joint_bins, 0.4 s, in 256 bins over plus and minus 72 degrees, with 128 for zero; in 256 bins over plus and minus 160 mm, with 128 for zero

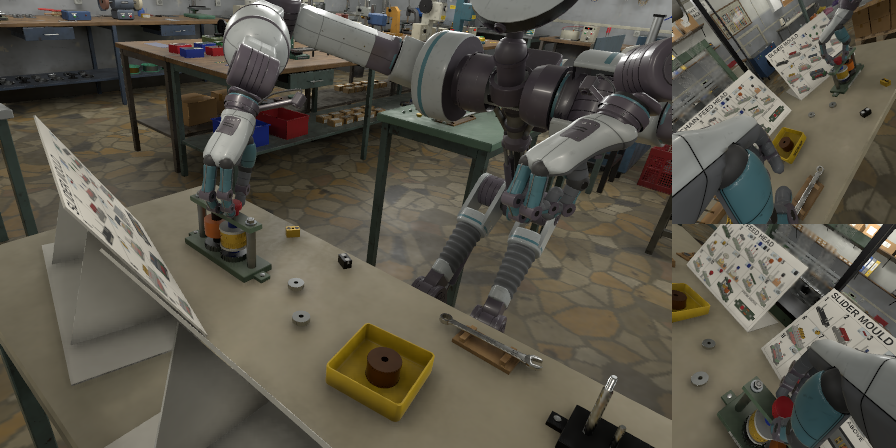R joints -31 129 62 104 81 -47 38, 811 -206 131, 1 0 -100, 94 34 1, 24, tips 22 34 153, 31 80 154, 6 77 154. L joints 143 77 -93 128 87 -67 29, 611 278 214, 0 0 -100, -90 43 0, 10, tips 24 -37 133, 26 -80 135, 9 -54 93. Torso joints 347. Base. Camera 1280 444 514, -68 -57 -47, -67 74 7

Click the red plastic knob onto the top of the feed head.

128 128 128 128 128 128 128 65 126 102 135 129 146 133 128 139 131 128 128 128 128 128 128 128 22 128 128 128 128 128 128 128 128 128 128 128 128 128
